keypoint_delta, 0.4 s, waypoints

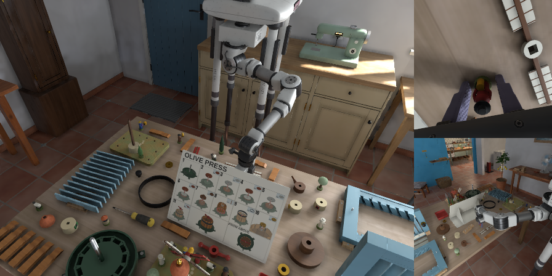R 183 959 831, -1 100 0, 58 1 82, 40. Base. Camera 972, 1 64 77, 100 -2 0

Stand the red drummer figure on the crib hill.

R500500500512500516489499484
